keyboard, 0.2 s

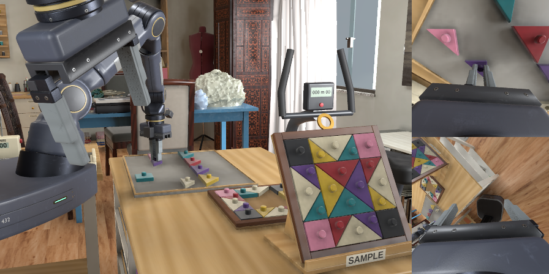R -104 72 465, 19 92 34, -41 39 -82, 110. L -181 362 1505, 0 100 0, 82 0 -58, 14. Base. Camera 1197, 0 19 98, 100 1 0

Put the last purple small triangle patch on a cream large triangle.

L> r2 x2
